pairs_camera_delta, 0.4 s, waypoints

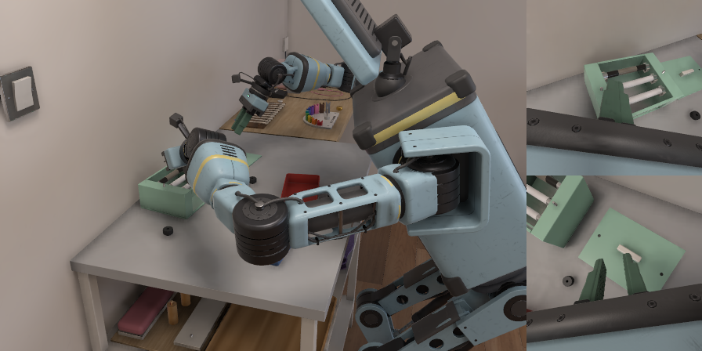R -82 -147 1606, -52 83 21, -32 -42 85, 25. L -225 -35 1302, -49 15 86, 82 -25 51, 0. Base. Camera 683, 0 -90 -43

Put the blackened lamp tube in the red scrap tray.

R: position x=-56 y=+38 z=-77 rotation rx=-0.4 ry=-16.0 rz=-8.0 | L: position x=+0 y=+5 z=+1 rotation rx=-0.4 ry=+0.1 rz=-0.1 | base forward=+0 left=+0 turn_left=+0.0
